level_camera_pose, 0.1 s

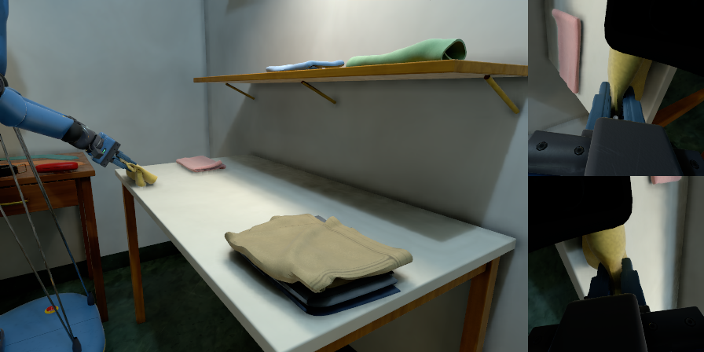R -480 269 1200, 67 62 42, 52 -79 33, 16. L -548 268 1307, 67 61 42, -52 79 -33, 16. Base. Camera 350, 0 25 97, 100 0 0
R380567550567562542552421533016 L363567577567561542448579467016 B500500500

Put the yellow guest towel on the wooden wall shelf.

R383562553568560543550420533012 L366561579567560543449580468012
